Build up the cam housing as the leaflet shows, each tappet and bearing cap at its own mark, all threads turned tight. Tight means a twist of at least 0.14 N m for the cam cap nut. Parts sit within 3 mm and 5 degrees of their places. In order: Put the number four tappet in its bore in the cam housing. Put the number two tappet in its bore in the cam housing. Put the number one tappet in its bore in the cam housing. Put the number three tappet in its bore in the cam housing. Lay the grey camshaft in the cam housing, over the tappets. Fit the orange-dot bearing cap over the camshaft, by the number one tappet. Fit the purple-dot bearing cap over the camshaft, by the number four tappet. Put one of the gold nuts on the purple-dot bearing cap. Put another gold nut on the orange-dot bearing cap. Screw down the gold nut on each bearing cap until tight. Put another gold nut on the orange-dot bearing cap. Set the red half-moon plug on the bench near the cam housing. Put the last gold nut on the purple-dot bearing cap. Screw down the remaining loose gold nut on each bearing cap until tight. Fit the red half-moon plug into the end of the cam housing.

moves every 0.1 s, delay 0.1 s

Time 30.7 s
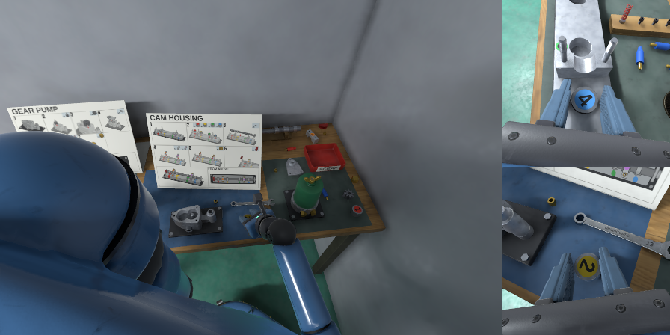C550 R493679342459571557581500558036e541650234 L342671327426567507510501599041e447651277

R501479499501500501500 L510472505501501499500
R503481498501499502500 L526474511501502497500
R505483496502498503500 L542477516502504496503
R507485495502497503500 L553483520502506494500
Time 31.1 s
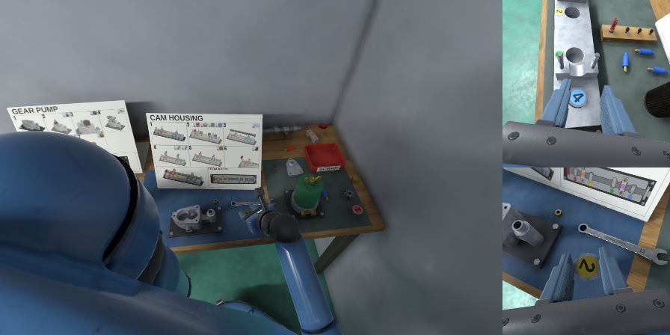C550 R494670342457569558581501559036e542650233 L350659330428569510512499599041e449652277

R508487494502497502500 L560489522502508492505
R508489494502498502500 L563495522502510491500
R509489493501498502500 L564499522501511490506
R510490492501497501500 L565501521501512489500
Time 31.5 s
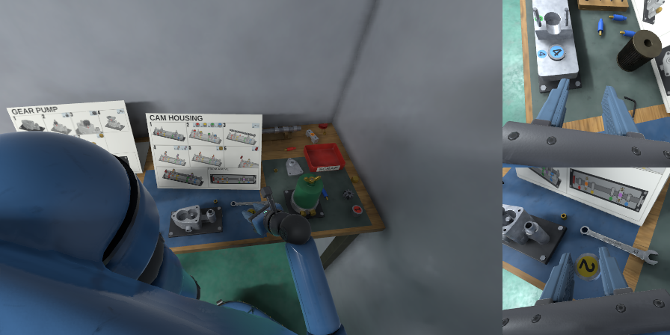C550 R497665339452566558578502562036e544650231 L377655339439576520525494597048e454652273

R511491492 L566502520500514489500
R511491491501498500500 L566502519500515490500
R513491491501498500500 L566503517500515490500
R514493490501498500500 L568503515499516489500
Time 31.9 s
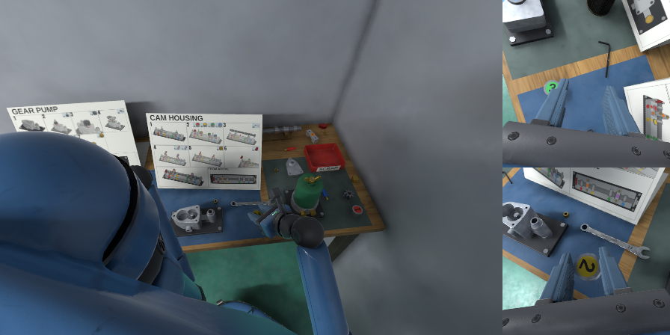C550 R502661335450565557576502565036e546651227 L406655348456584531543489590048e457652269

R515493489501498499500 L568503513499518490504
R516493489501498499500 L568502511499519491500
R517494489500498499500 L569502509499519491505
R517494488 L570502507499519491500
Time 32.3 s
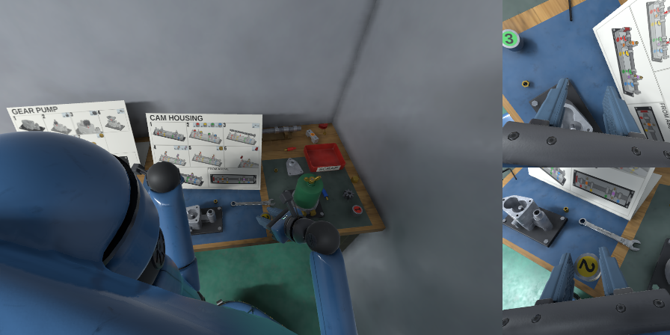C550 R509658330449565556574500567036e547652224 L436656353477589539564483575053e457652267

R517494487500499498500 L570502504499520491500
R518495487500499498500 L570501500500521491500
R519495488500499498500 L569501497500521491503
R519496487500499498500 L569501494499521491500
